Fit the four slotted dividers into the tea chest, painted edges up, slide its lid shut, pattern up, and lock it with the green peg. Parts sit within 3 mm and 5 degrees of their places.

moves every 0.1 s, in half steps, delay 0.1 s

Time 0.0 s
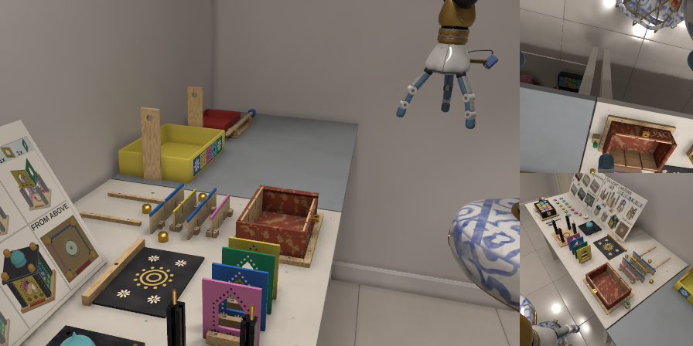C522 R603560498501600499450500414142t500418647i571541647m429541647e640464434

hold
B501503500
B505511500
B510522500
B514532500
B518541501
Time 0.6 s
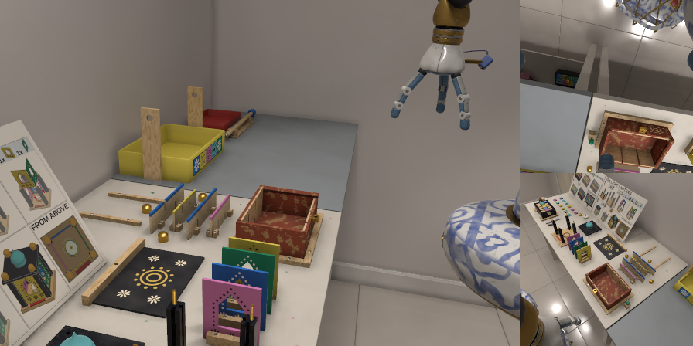C522 R595560493500600499450499414142t500418647i571541647m429541647e633464429

B522549501
B525556501
B526560501
B526561501
B527561501
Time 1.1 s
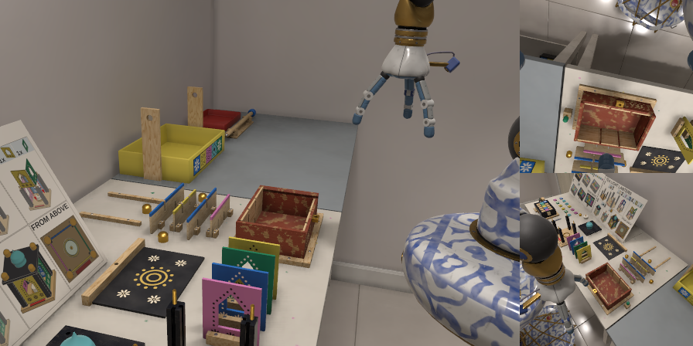C522 R570560474500600499450500413142t500418647i571541647m429541647e607464410

B526559500
B524555500
B520547501
B517538501
B513529500
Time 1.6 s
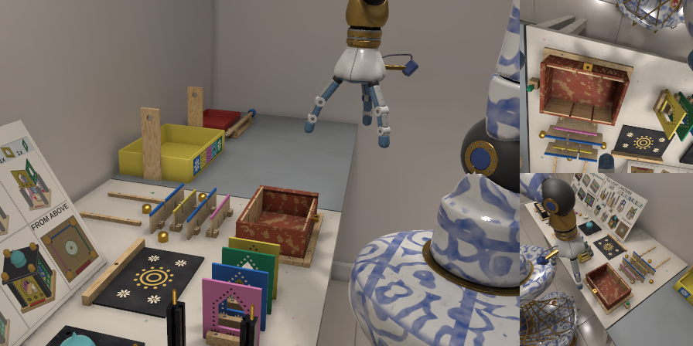C522 R546560456501600499450500413142t500418647i571541647m429541647e583464393

B508519500
hold
hold
hold
hold
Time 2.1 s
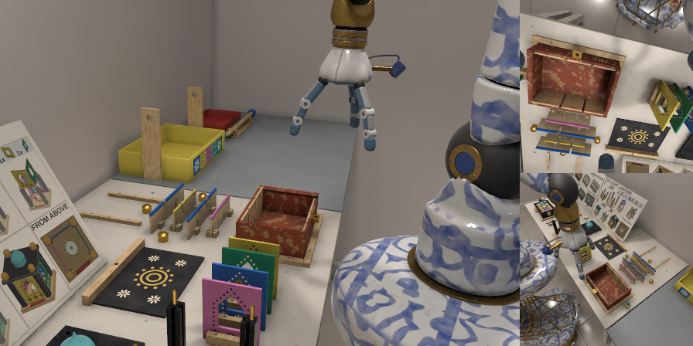C522 R542560453501600499450500413142t500418647i571541647m429541647e579464390

hold
hold
R492504504500504500500t500503500i497499500m503498500
R483508507500508500500t500509500i493496500m507496500
R466516514500514500500t500512500i490494500m510494500
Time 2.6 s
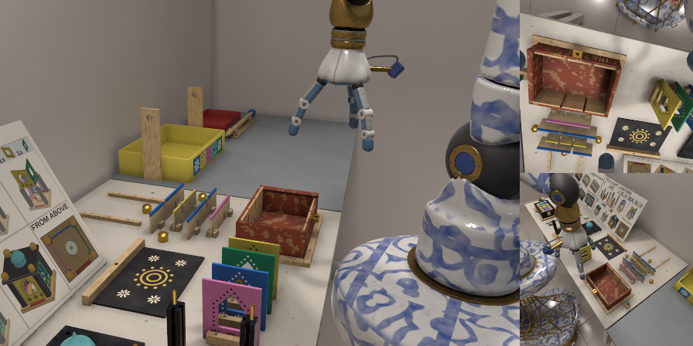C522 R540561454501600499448500415140t500422647i568539647m432539647e578464392

R451524519500522500500t500511500i491494500m509495500
R433532528500532500500t500508500i491495500m509495500
R416540535501540503500t500506500i491495500m509495500
R404548539501546503500t500505500i491495500m509495500
R397550541501548503500t500505500i491495500m509495500
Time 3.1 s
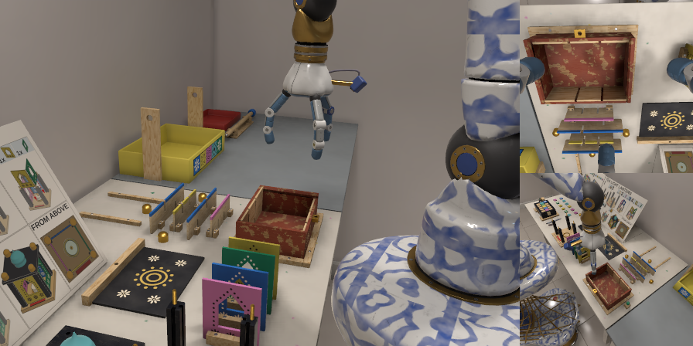C522 R522570462501600499424500435109t500436647i553531647m447531647e566467408

R392552543501550503500t500506500i491495500m509495500
R395554542501552503500t500507500i491494500m509494500
R397554543501556503500t500508500i490494500m510494500
R397554543501558503500t500508500i490494500m510494500
R397556541501552503500t500508500i490494500m510494500
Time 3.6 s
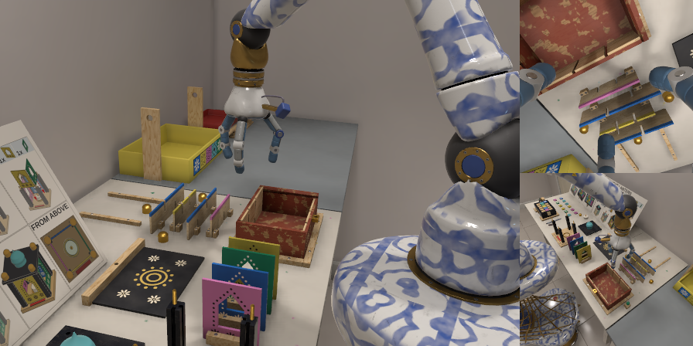C522 R494584473501600499403501478082t500446647i540523647m460523647e545480426

R397558541501544503500t500508500i489494500m511494500
R404558539503538503500t500509500i489494500m511494500
R414556536503536503500t500512500i489494500m511494500
R428548530503532503500t500512500i489493500m511493500
R445536524501526503500t500513499i489493499m511493499
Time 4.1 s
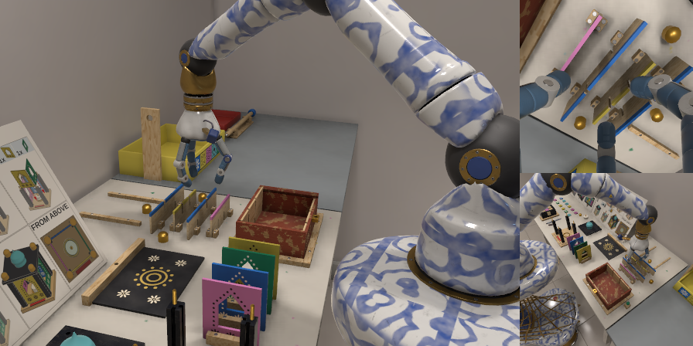C522 R470599483501600499401501513048t500461647i525514647m475514647e525501435

R463524517501518503500t500513499i494497499m506497499
R478514509502510501500t500513500i494497500m506497500
R490506505502504501500t500512500i496498500m504498500
Rt500502499i496498498m504498498
Rt500512494i482490490m518490490
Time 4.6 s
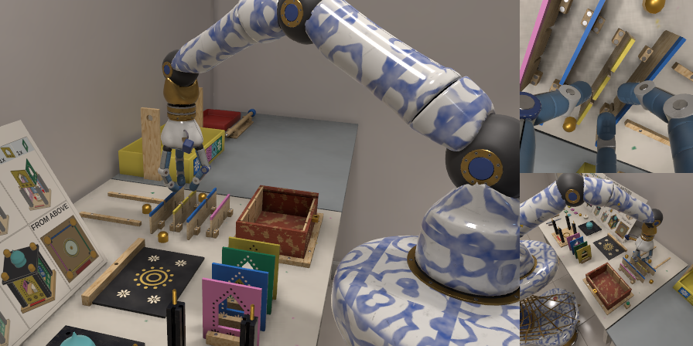C522 R464603485501600500402501522023t500478646i516509647m484509647e521508437

Rt500504500i499500500m501500500
Rt500509497i491495496m509495496
Rt500514494i486492490m514492490
Rt500498502i506503503m494503503
R501506503
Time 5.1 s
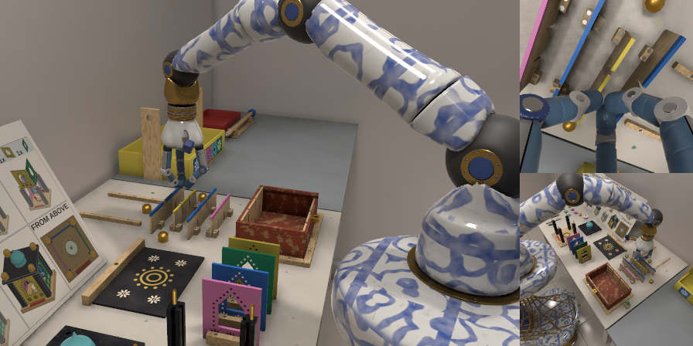C522 R464603485500600500402500522000t500490642i506502641m494502641e521508437

R501514504
R501528509
R501538511
R501542509
R501536504
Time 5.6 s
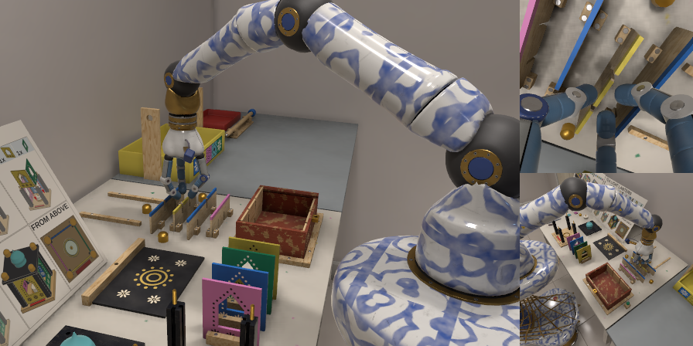C522 R465610487500600500402501522019t500482647i515509646m485509647e520513439

R502528501501500503500
R500520500
hold
hold
hold
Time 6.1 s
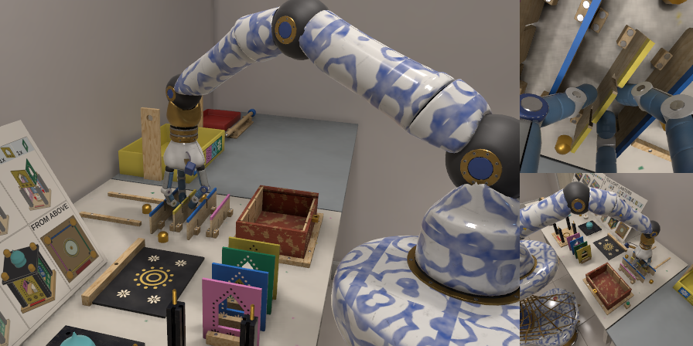C522 R465615487499600500402499522019t500482647i515509647m485509647e519514439

Rt500505500i496498500m504498500
hold
Rt500505500i496498500m504498500
Rt500505500i495497500m505497500
Rt500505500
Rt500503500i495497500m505497500
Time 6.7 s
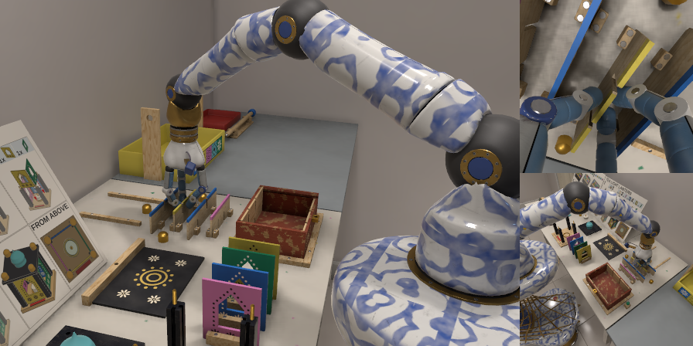C522 R465615487499600500402499522007t500488647i510506647m490506647e519514439

Rt500500499i495497499m500500499
Ri494496499
Rt500509496i491494495m509494495
Rt500523487i478486482m525485482
Rt500533478i468480467m535479468
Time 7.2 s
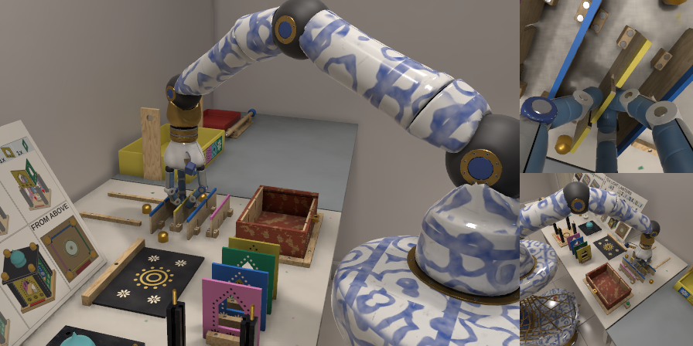C522 R465615487499600500402499522001t500490647i505505647m494505646e519514439

R500500500t500534475i466478462m536478463
Ri465479461
Rt500532476
hold
Ri466478462
hold
R500494500
R500484500
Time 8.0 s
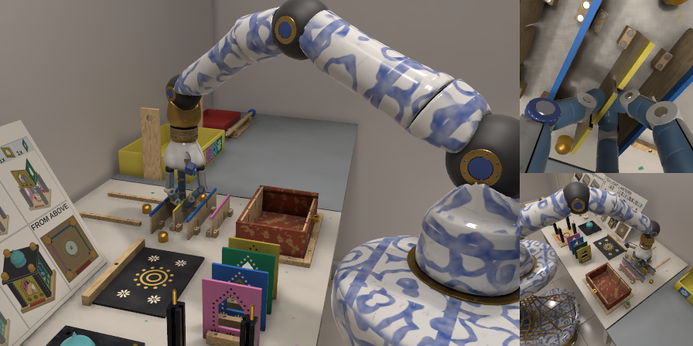C522 R465615487499600500402499522000t500491646i505504646m495504645e519514439

R500466500
R500442500
R507424498500504500500
R517412493500512500500
R537428485498528499500
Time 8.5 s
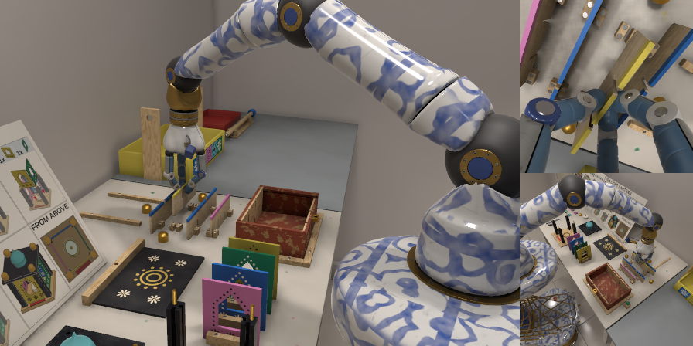C522 R466601487499600500403499524000t500491646i505504646m495505645e523505436

R558458478499550497500
R573482472499566497500
R581492468498572499500
R582496469498572499500
R582500469499570497500
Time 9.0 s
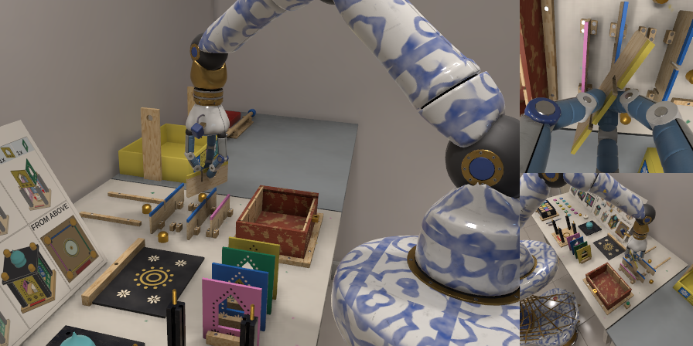C522 R483593480499600501428499569000t500491646i505504646m495505645e532489427

R582504469499570497500
R582506469500572500500
R584508470500570500500
R582510469498568499500
R570510473499562497500
